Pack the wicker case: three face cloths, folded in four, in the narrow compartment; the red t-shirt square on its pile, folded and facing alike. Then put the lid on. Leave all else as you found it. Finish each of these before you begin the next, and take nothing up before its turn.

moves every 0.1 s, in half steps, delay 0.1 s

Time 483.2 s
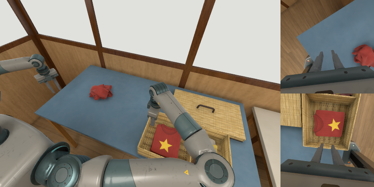C546 R521670354500600501459501409034e552609275 L335680429500600500567500574036e257616395

R477500523502500506500 L513500497502492499500
R466502534503498508500 L518500497502488499500
R455502547505498509500 L525500496503482498500
R445504557506498511500 L532500496503478498500
R437504569505498514500 L539500495504474499500
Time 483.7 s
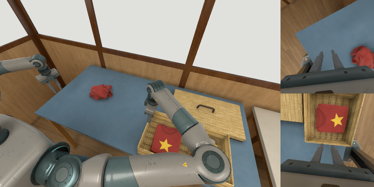C546 R515670361496600503460501408034e552609280 L339680429501600501561499579036e259616397

R430504576508498517500e490492576 L545500496504472499500
R425506580508498517500 L548500496505468496500
R423506584509498518500 L552502495505466496500
R422506585509498518500 L555502493504464495500
R420506587510498520500 L558502493505464496500
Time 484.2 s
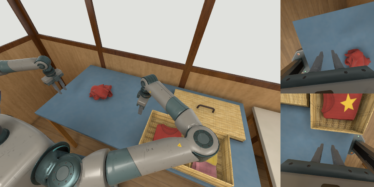C546 R498672380483598508461500408034e549608299 L350680428502600505539495592036e267616404

R422508585510498520500 L558502493504462495500
R425510583510498520500e479514571 L561502494505460494500
R431510578510498520500 L562500492505460494500e548492533
R436512572509500521500 L562500492505460494500e551494534
R441514568509500521500 L561500494505460494500
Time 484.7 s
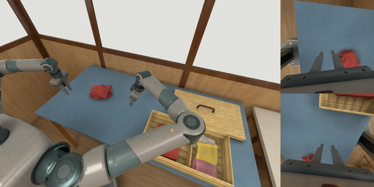C546 R484674396470595512462500407034e546610312 L362681427504600509514491599036e274616409

R444520565510500523500 L561502494505460494500
R446528567511500524500 L558502493504462492500
R445538570512500526500 L555500493502464493500
R444546571514500527500 L552500493502466493500
R444554571514500527500 L549500495502468493500
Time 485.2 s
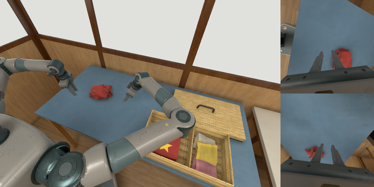C546 R471681412452586519463500407034e542621323 L375682426505599513483488598036e287616417

R444558571515502529500 L545502496502472493500
R445562570513502530500 L539500495504474495500
R447562569513502530500 L534500494502478496500
R450562566512500529500 L528498496502482496500
R455558560512500526500 L520500497500488497500
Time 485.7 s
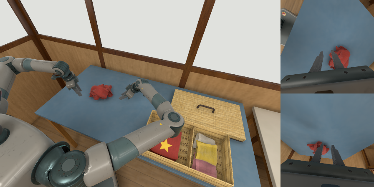C546 R460694428435572526463500407034e535638331 L384682426506599516464488593036e295616420

R459554555511502524500 L512498499500492497500
R464548545510502520500 L506498498
R471540538509502518500
R478530527507500512500
R485520519505500509500
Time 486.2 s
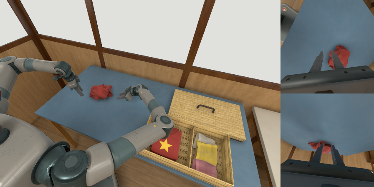C546 R452704438426559530462500407034e528653336 L385682426507599516461488591036e296617421

hold
hold
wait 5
L498498497
hold
hold
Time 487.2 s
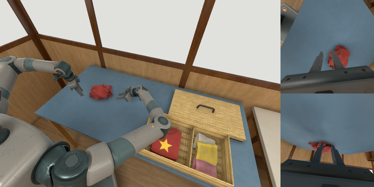C546 R452706439424558531462500407034e527655337 L385682426507599516461488591036e296617421

L499498498
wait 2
R493502500e495494509
R486504505499500496497e489492519
R474508512497500492500e482488529
R465512517496500488500 Le506496501
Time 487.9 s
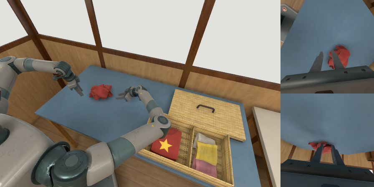C546 R450706440425559531462501407031e526653339 L385682426507599516461488591036e296617421

R453516521495500486500
R450518523496500485497
R450518521495500486500
R453518518496500488500
R458516517
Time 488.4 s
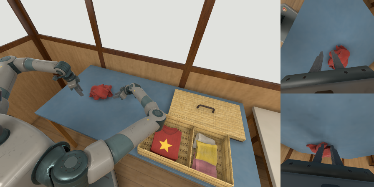C546 R441710445431566528463501407028e519650348 L385682426507599516461488591036e296616421

R461518515498502494500
R463518514499502496500
R463518514499500496500
R466518511499500496500
R470516510
